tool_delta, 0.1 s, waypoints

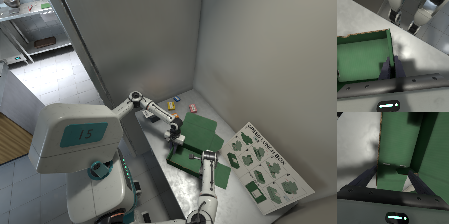R 182 994 343, 8 98 16, 42 -18 89, 116. L -14 1043 474, -11 97 -23, -91 0 42, 14. Base. Camera 1066, -3 78 62, 100 4 0

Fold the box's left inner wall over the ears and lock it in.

R500496511505501500494 L494499499500500500500 B500500500
